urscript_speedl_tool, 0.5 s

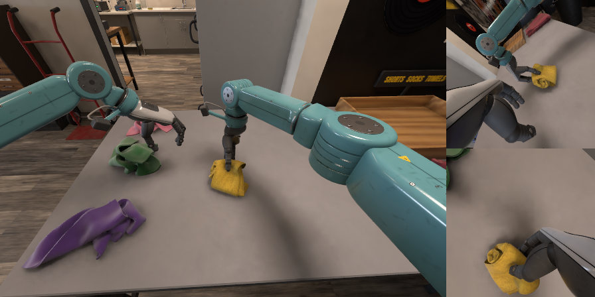R 16 413 362, -6 67 -74, 5 74 67, 13, tips 15 31 125, 21 60 126, 4 59 126. L -160 328 372, 0 100 0, -90 0 -44, 50, tips 15 -15 124, 21 -80 125, 4 -80 125. Base. Head 0 43. Camera 1281, 0 68 73, 100 0 0

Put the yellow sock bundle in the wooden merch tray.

speedl(in_tool([0.000, 0.000, 0.000, 0.00, 0.00, 0.00]), a=5) # right
rq_move(255) # right
set_thumb([0.000, 0.000, 0.000]) # right
set_index([0.000, 0.000, 0.000]) # right
set_middle([0.000, 0.000, 0.000]) # right
speedl(in_tool([0.042, 0.125, 0.004, 0.00, 0.00, 0.15]), a=5) # left
rq_move(91) # left
set_thumb([0.000, 0.000, 0.000]) # left
set_index([0.000, 0.000, 0.000]) # left
set_middle([0.000, 0.000, 0.000]) # left
set_base([0.000, 0.000, 0.000])
set_head([0.00, 0.00])
